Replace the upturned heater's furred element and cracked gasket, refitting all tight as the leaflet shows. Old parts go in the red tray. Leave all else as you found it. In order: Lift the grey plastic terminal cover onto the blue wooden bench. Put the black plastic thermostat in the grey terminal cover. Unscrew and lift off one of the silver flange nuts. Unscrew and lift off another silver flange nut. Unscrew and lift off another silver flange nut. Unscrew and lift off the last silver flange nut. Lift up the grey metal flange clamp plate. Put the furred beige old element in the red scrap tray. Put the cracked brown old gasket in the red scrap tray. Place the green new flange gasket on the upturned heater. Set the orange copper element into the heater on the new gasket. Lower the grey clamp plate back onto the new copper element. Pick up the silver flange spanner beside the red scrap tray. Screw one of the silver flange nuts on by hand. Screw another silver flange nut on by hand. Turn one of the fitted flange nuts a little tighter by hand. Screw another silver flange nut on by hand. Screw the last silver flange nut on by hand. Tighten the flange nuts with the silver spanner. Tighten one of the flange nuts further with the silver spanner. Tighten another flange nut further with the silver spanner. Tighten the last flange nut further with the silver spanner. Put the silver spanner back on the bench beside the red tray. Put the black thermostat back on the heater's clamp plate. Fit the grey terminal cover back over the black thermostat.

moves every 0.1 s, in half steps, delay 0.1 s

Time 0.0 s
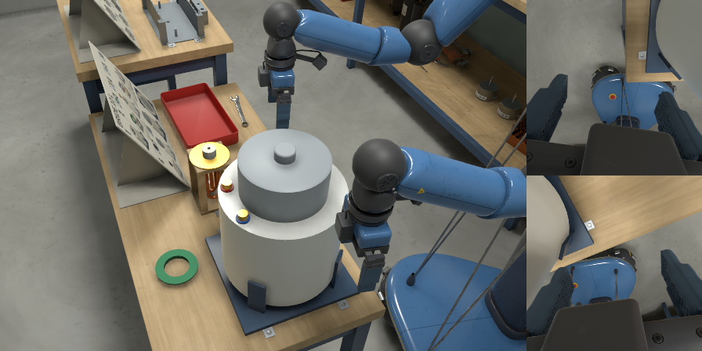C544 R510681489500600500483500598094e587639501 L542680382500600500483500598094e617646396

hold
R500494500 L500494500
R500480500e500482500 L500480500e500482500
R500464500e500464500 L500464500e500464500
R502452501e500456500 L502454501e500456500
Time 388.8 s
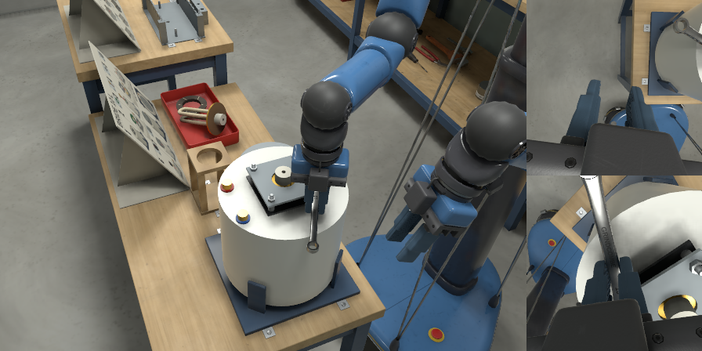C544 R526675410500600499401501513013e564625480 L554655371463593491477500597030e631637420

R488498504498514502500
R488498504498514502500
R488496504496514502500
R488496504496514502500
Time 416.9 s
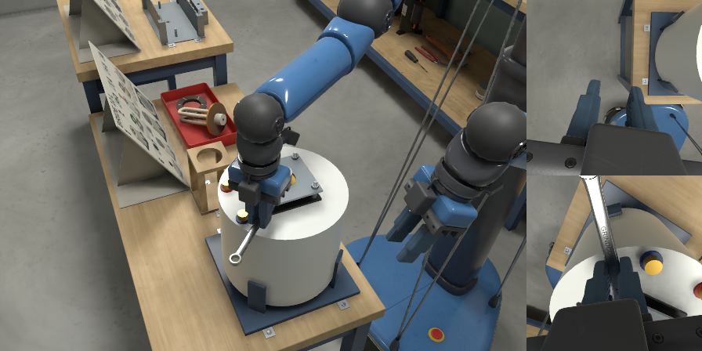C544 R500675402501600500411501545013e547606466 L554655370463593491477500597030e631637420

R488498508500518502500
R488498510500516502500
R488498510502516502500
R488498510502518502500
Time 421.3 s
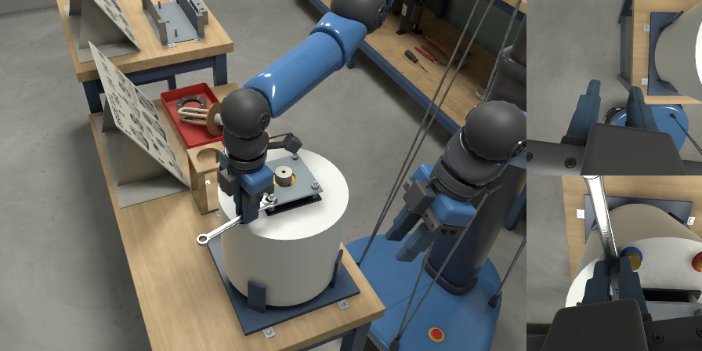C544 R494675405500600500439500580013e544604466 L553655371463593491477500597030e631637420

hold
hold
R496498494
R492496488
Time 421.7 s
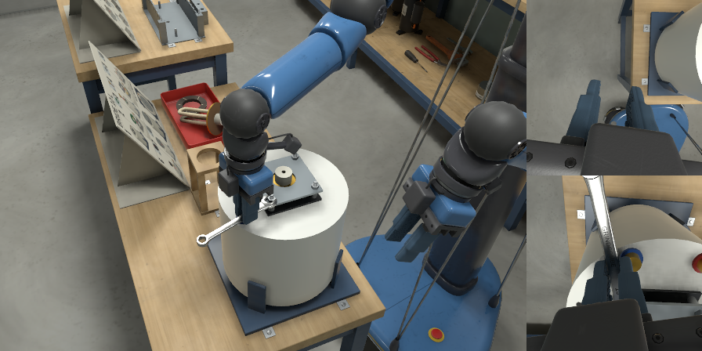C544 R494675405500600500439500579013e544604466 L553655371463593491477500597030e631637420

R494486490
R498478498
R502472506
R502470516500504500500
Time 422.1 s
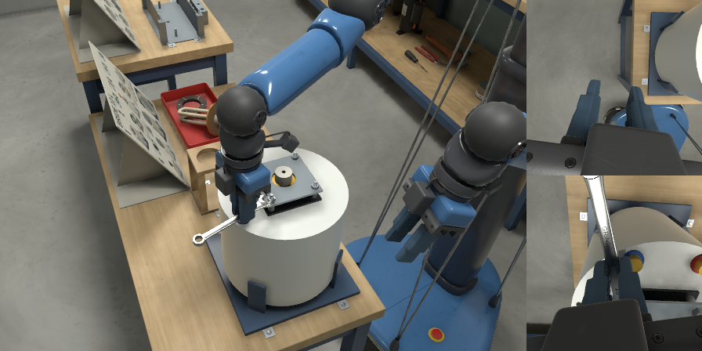C544 R493672403500600500439500579013e542601465 L553655371463593491477500597030e631637420

R507478544500520502500
R512488576500536502500
R516496602500548504500
R516498614500554504500
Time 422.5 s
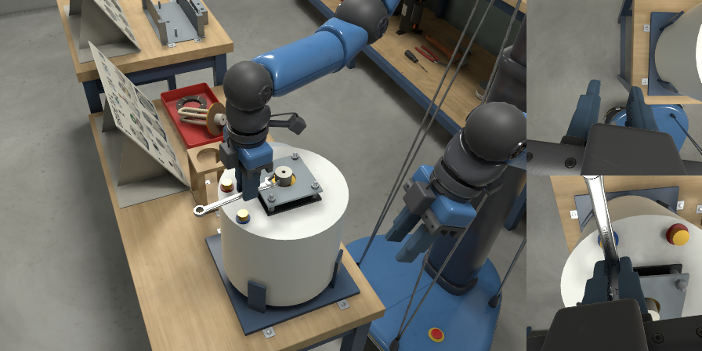C544 R495668415498600500456499590013e547612474 L553655371463593492477500597030e631637420

R516500614500554504500
R516502604500550504500
R514506578500536502500
R507512552500520500500
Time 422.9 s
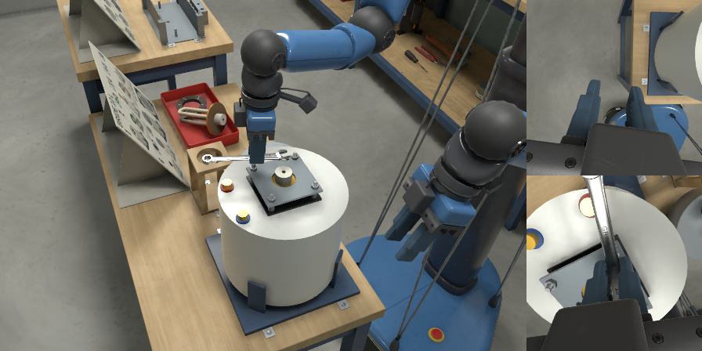C544 R498668439495600500493500600013e556627491 L553655371463593491477500597030e631637420

R503526524500510500500
R500536506
R500524500
hold
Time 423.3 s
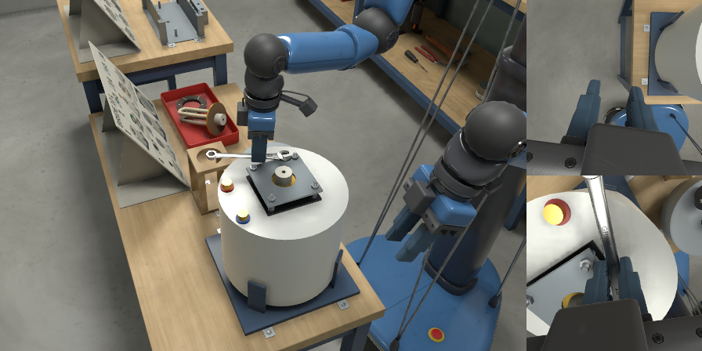C544 R499674443495600500500500600013e560630496 L553655371463593491477500597030e631637420

hold
hold
R502500502
R506502502
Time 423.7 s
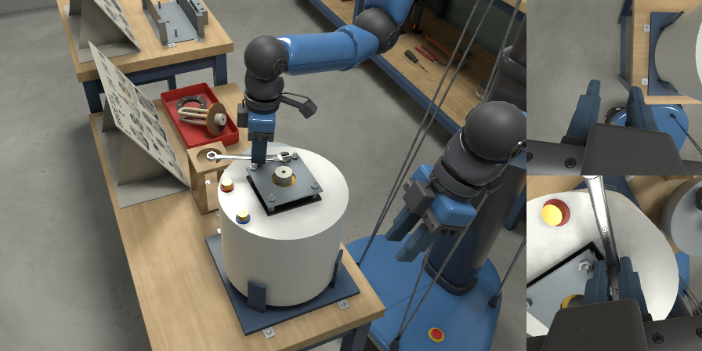C544 R499674443495600500499500600013e560630496 L553655371463593491477500597030e631637420

R508502500500502500500
R508502500
R506500502500502500500
R502498508500506500500
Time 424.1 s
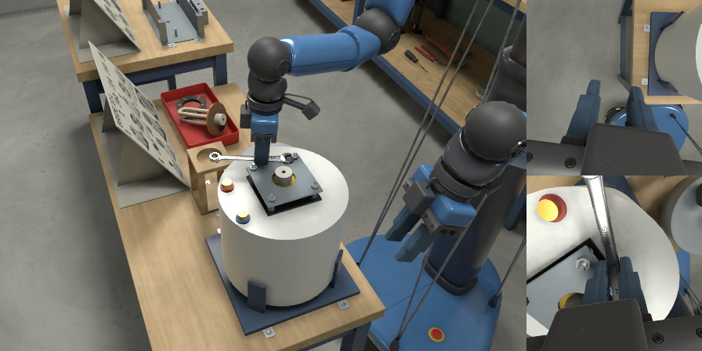C544 R501675443495600500500500600013e561631497 L553655371463593491477500597030e631637420

R500498512500512500500
R502500512500516500500
R502500512500518500500
R502500512502518500500
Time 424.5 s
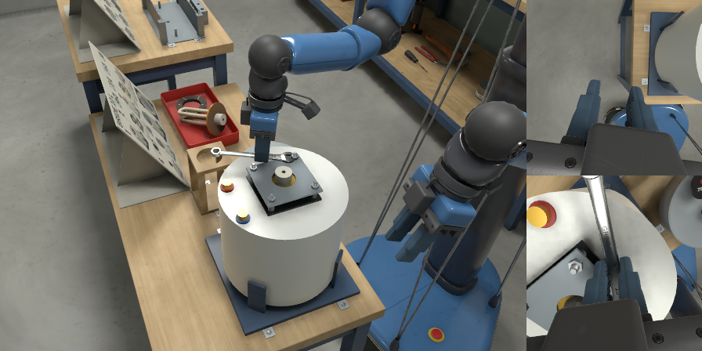C544 R501675445495600500511500599013e562631498 L553655371463593491477500597030e631637420

R504498512502518500500
R504498512500518500500
R506498512500518500500
R508498512500518500500
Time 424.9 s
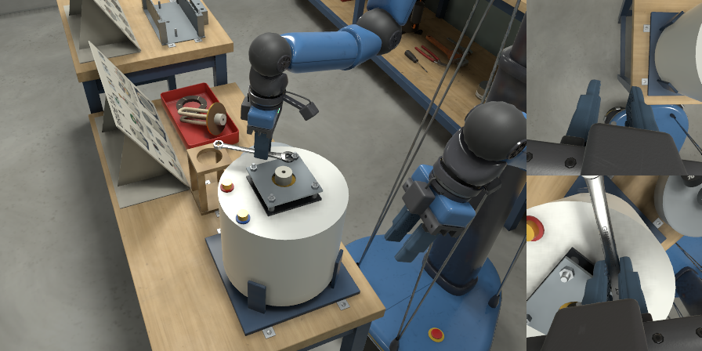C544 R501675448495600501525500597013e562632499 L553655371463593491477500597030e631637420

R508498510500516500500
R508500508502512500500
R510500504502508500500
R512500502500504500500
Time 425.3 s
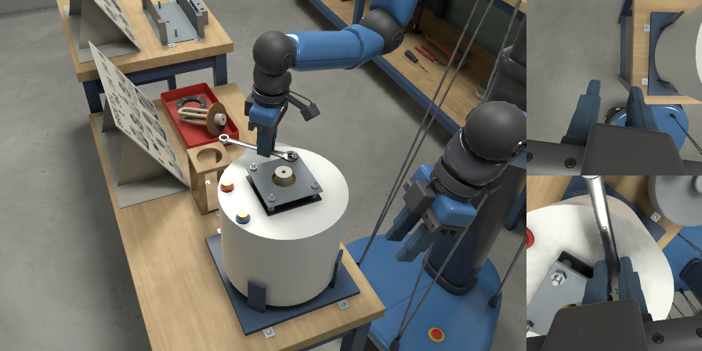C544 R503675450495600502536500593013e564633501 L553655371463593491477500597030e631637420

R514500500
R516500500
R516500500502500498500
hold
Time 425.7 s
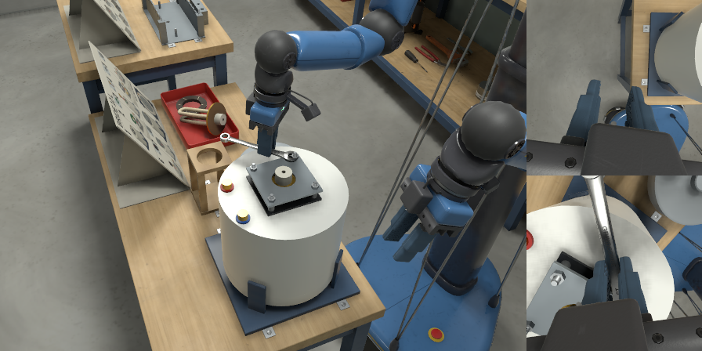C544 R503675450494600502538501593013e565633501 L553655371463593491477500597030e631637420

hold
R514500500
R510502500500500494500
R506502500
R504500498500496496500
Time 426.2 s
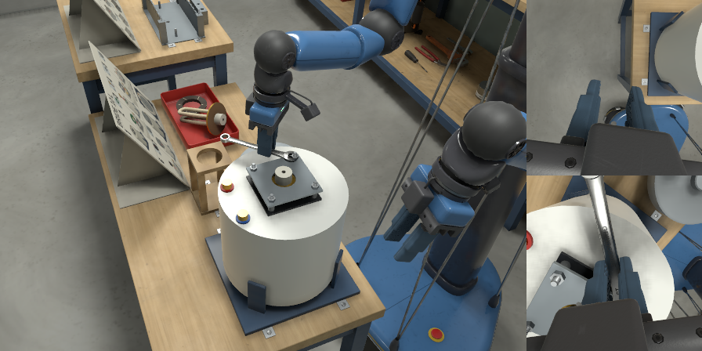C544 R503675450495600501538501593013e565633501 L553655371463593491477500597030e631637420

R506500496502494498500
R508500500502500498500
R510500502500508498500
R508500502
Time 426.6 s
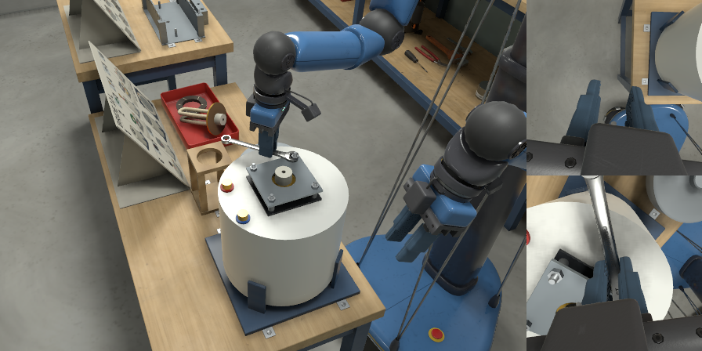C544 R504675450497600502537500593013e564633501 L553655371463593491477500597030e631637420

R510500500500500498500
R510498498
hold
hold
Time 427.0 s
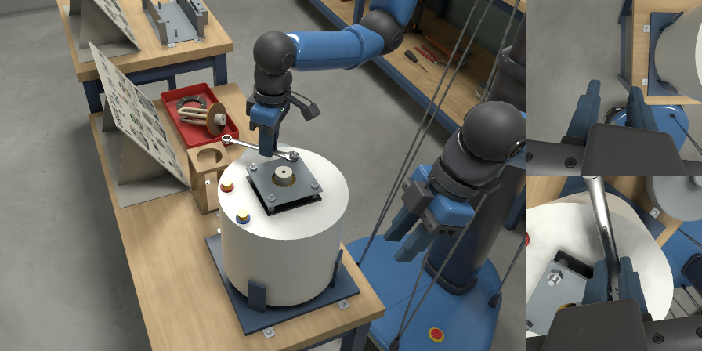C544 R504675450497600501538500592013e565633501 L553655371463593491477500597030e631637420

R508498500
R504498500
R498498500500500500500
R494498502
R490498502
R486498502
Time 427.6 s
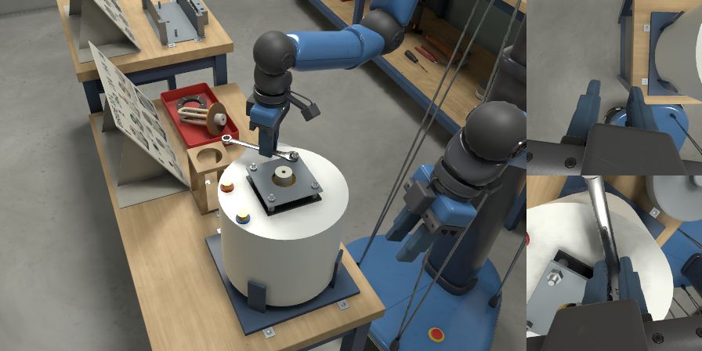C544 R504675450497600501538500592013e564633501 L554655371463593491477500597030e631637420

R482498502502502502500
R478496502502500502500
R478496498500494504500
R478496494500488504500
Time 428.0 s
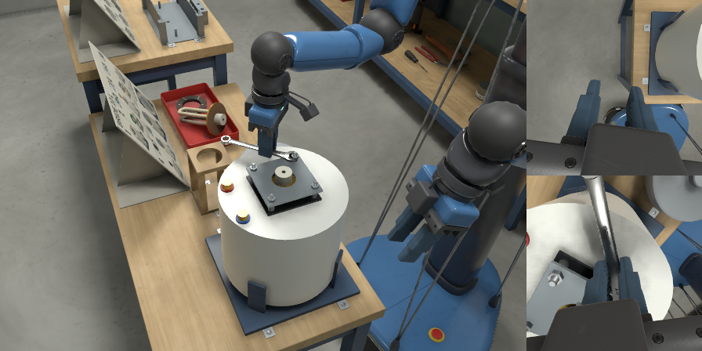C544 R503675450498600502537499593013e563632500 L554655370463592491477500597030e631637420

R490500490500484500500
R496498488500482502500
R500496488500482502500
R502496488500482502500
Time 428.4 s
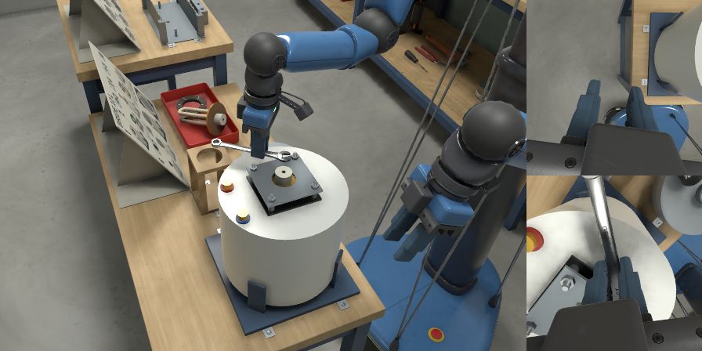C544 R499675448496600502527500596013e561632499 L553655371463593491477500597030e631637420

R500496490500482500500
R496498490500482500500
R494500490500482500500
R496498490500482500500
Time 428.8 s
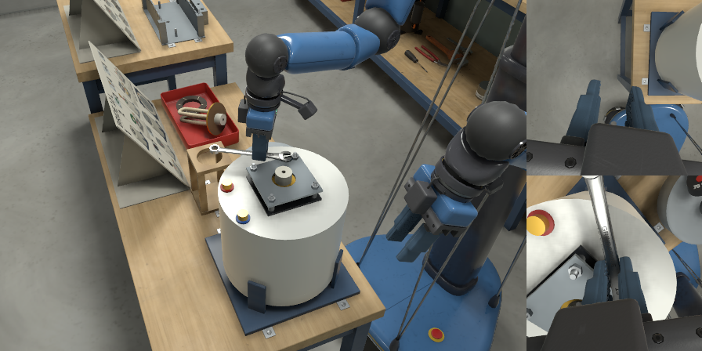C544 R500674445495600501513500599013e561631497 L554655371463593491477500597030e631637420

R498496490500482502500
R502498492500488502500
R508502496
R510502500
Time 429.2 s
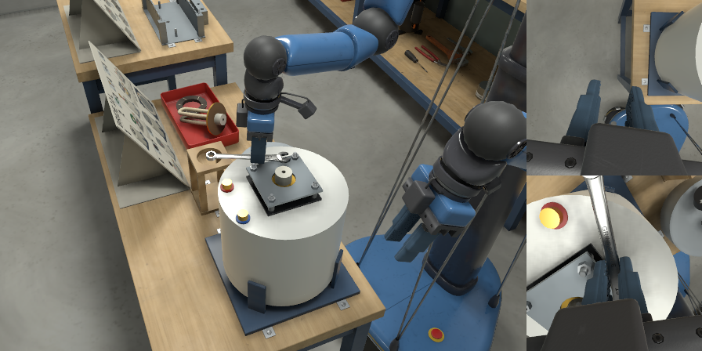C544 R499674443494600501501499600013e560630496 L553655371463593491477500597030e631637420

R508500502
R504500504500502500500
R500500508500508500500
R500498512500512500500
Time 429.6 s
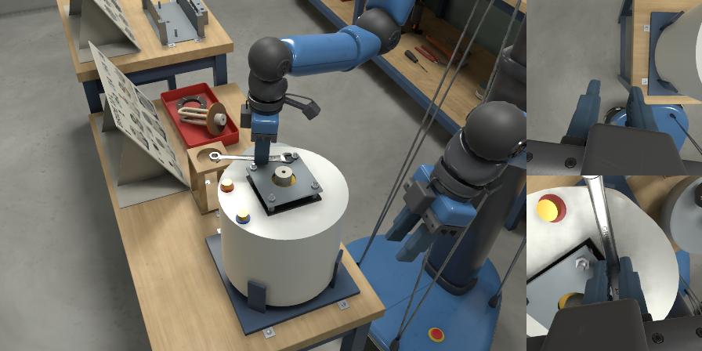C544 R501675444494600501501499600013e561631497 L553655371463593491477500597030e631637420

R502498512500516500500
R502500514500518500500
R502500514500518500500
R504500512500518500500
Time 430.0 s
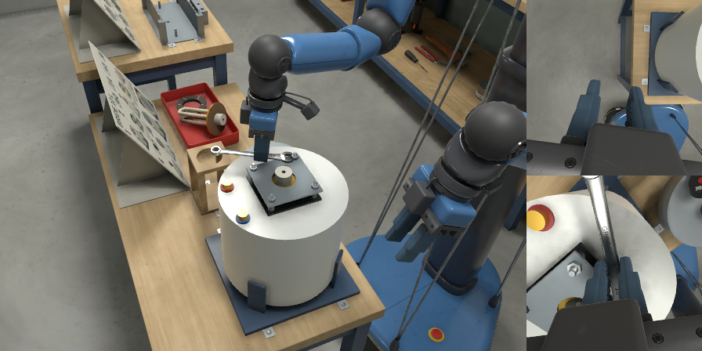C544 R501675446495600501513500599013e562632498 L553655371463593491477500597030e631637420

R504498512502518500500
R504498512502518500500
R506498512500518500500
R508500510500516500500
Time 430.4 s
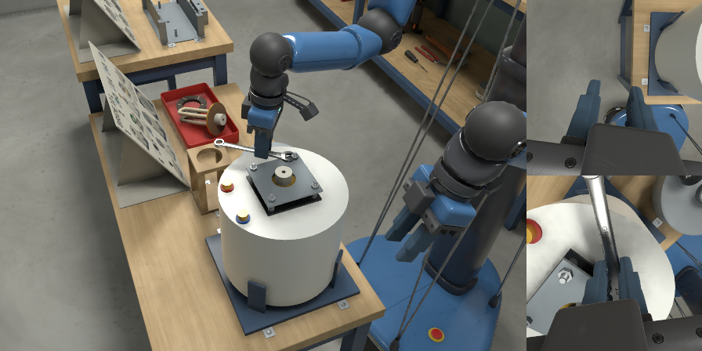C544 R501675448495600502528500596013e563632500 L553655371463593491477500597030e631637420

R510500506500510500500
R510498502500506500500
R510498500
R512498500
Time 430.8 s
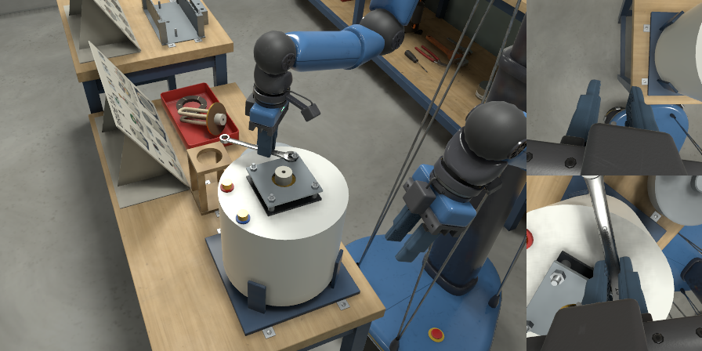C544 R503675450495600502537500593013e564633501 L553655371463593491477500597030e631637420

R514500500500500498500
hold
R512500500502500498500
hold
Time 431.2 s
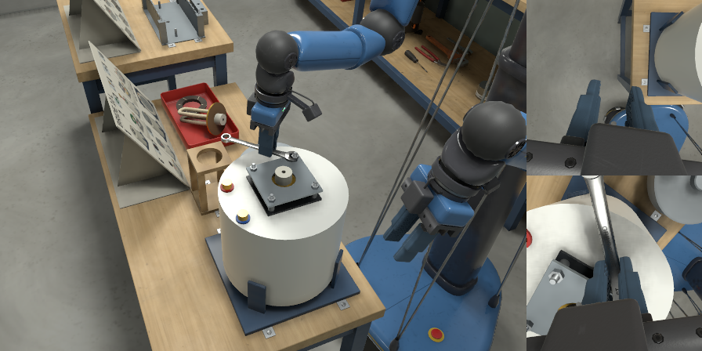C544 R504675450494600502538501593013e565633501 L553655371463593491477500597030e631637420

hold
R510500500
R506500500500500494500
R504502500500498494500
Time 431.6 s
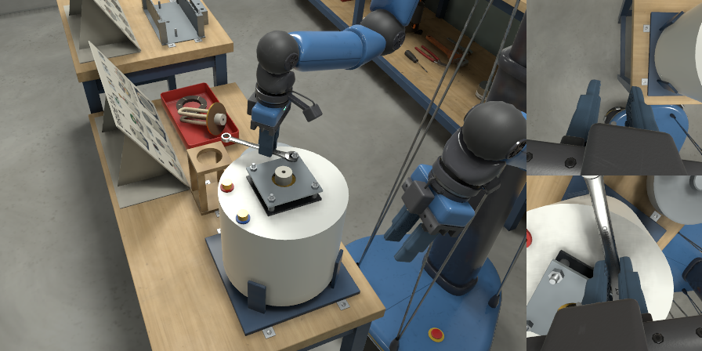C544 R504675450494600502538500593013e565633501 L553655371463593491477500597030e631637420

R504500498500496498500
R506498498
R506498500500502498500
R506500502500506498500
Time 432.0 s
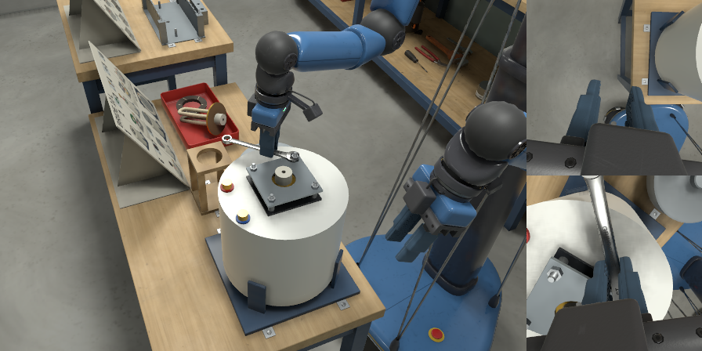C544 R504675450496600502537500593013e565633501 L553655371463593491477500597030e631637420

hold
R504500500500500500500
R504498500502498500500
hold
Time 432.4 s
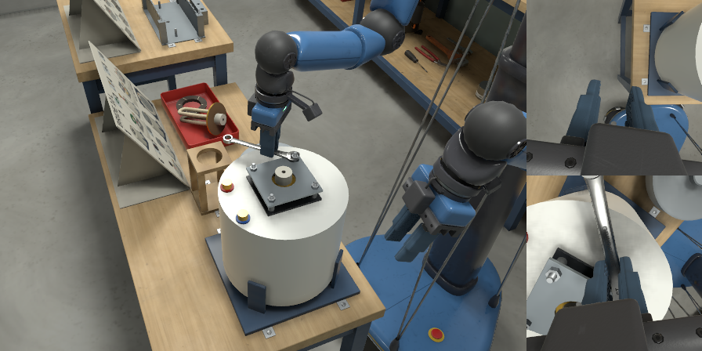C544 R505675450496600501538500593013e565633501 L553655371463593491477500597030e631637420

hold
R504500500
R506500502500506500500
R508500506500514500500
R510500510500522498500
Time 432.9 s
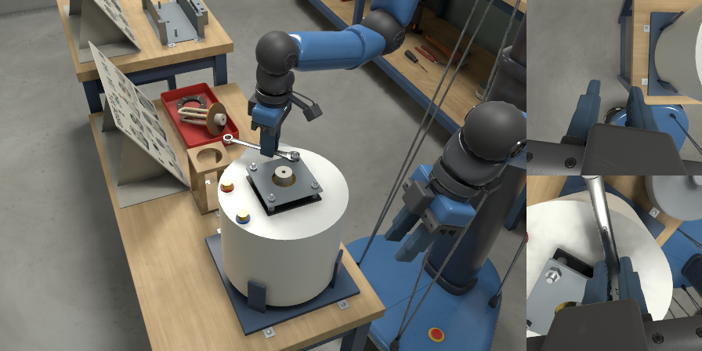C544 R505675450496600501539500592013e565633501 L553655371463593491477500597030e631637420

R510500512500526496500
R512500512500526494500
R512500512498526494500
R512502510498526494500
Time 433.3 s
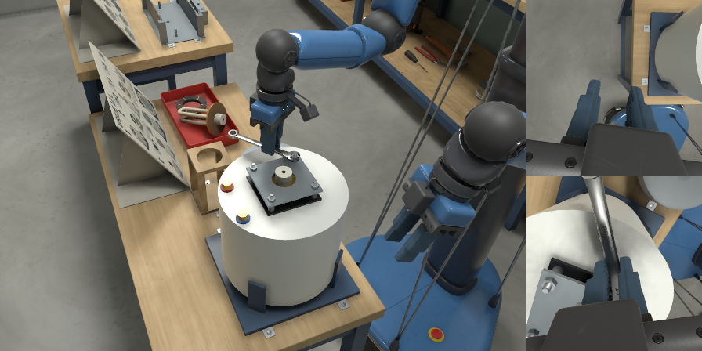C544 R506675452498600501553500585013e566634503 L553655371463593491477500597030e631637420

R514500510500526496500
R514500510500526496500
R514500510500526496500
R514500510500522496500
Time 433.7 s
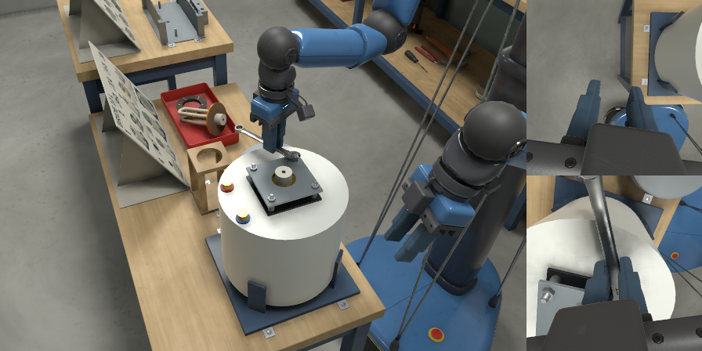C544 R507675454499600500566501575013e567635504 L553655371463593491477500597030e631637420

R512500506500516496500
R512500506500514496500
R512500506500514498500
R512500504500512498500
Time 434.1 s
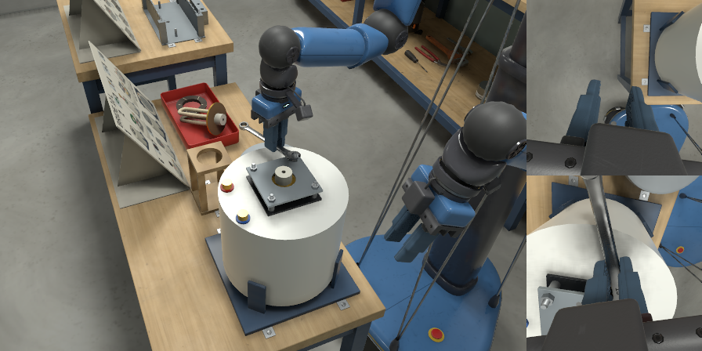C544 R508675455499600500572501569013e568635505 L553655371463593491477500597030e631637420

R512500504500512496500
R514500506500518496500
R516500508500524498500
R518500508500526498500
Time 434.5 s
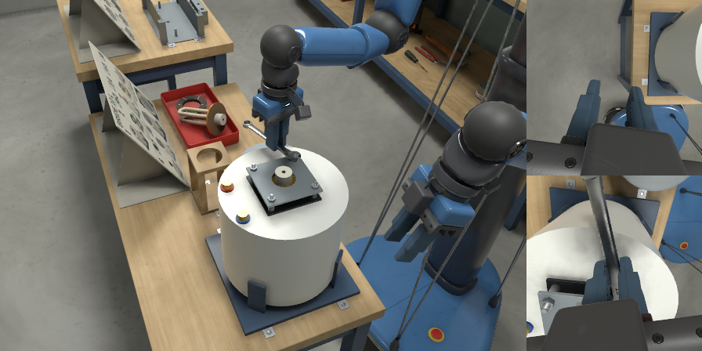C544 R508675455499600500577501563013e568635505 L553655371463593491477500597030e631637420

R518500508500526498500
R516500508500522498500
R516500506500518498500
R514500504500514496500
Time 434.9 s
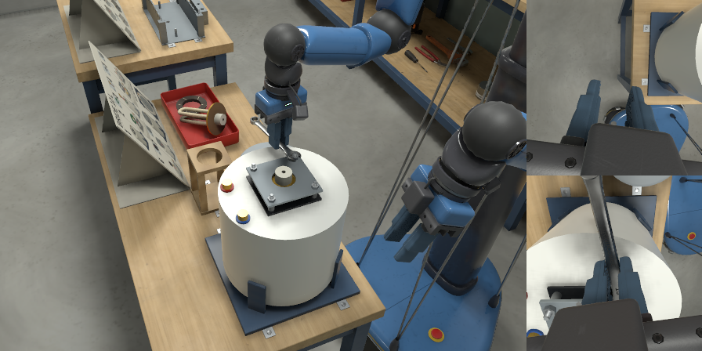C544 R510675457499600500585501553013e570636507 L553655371463593491477500597030e631637420

R514500504500512496500
R514500504500514496500
R514500504500514496500
R516500504500518496500
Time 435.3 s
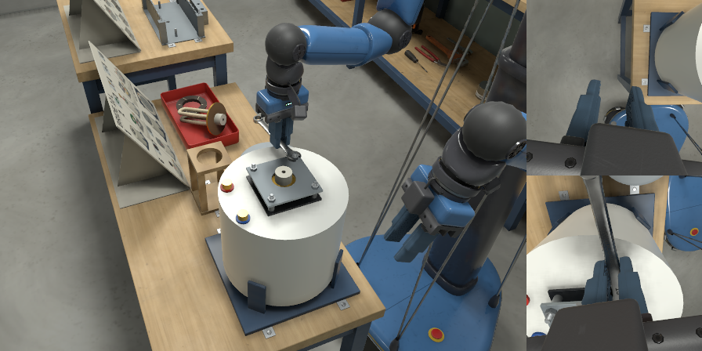C544 R510675457499600500588501548013e571636507 L553655371463593491477500597030e631637420

R520500506500524498500
R522500506500528498500
R522500506500528496500
R522500506500528496500
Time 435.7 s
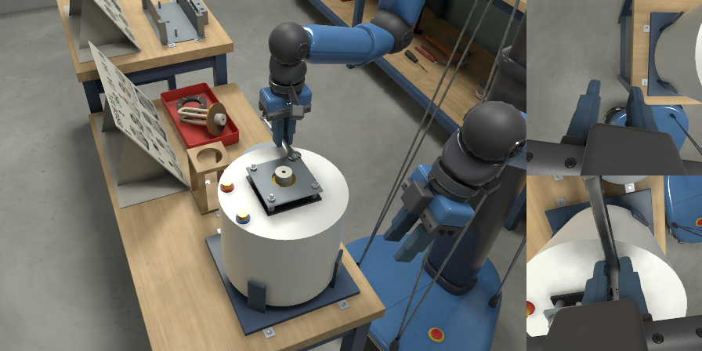C544 R512675458498600500593501536013e572636508 L553655371463593491477500597030e631637420

R522500504500528496500
R524500503500528496500
R524500503500530496500
R522500502500524496500
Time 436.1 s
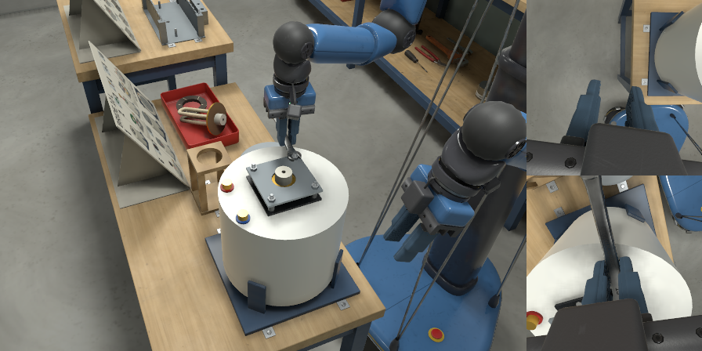C544 R514675459498600500598501521013e573637509 L553655371463593491477500597030e631637420

R520500500500518496500
R518500500500516496500
R518500500500516496500
R518500500500516496500
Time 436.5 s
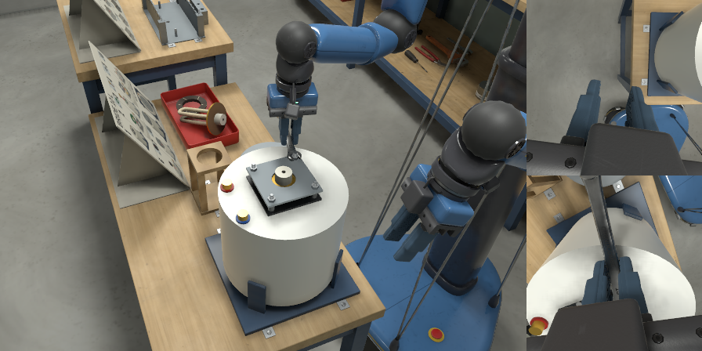C544 R515675459498600500599502513013e574637510 L553655371463593491477500597030e631637420

R518500500500516496500
R518500500500516496500
R518500500500514496500
R518500500500516496500
